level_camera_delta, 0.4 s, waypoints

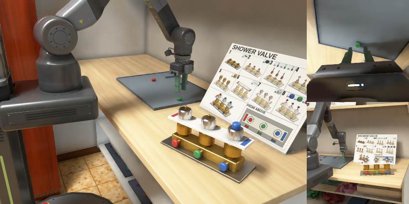R 128 392 1108, 0 100 0, 68 0 73, 35. Base. Camera 1258, 1 38 92, 100 -2 0

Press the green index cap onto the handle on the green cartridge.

R500542500500500500500 B500500500
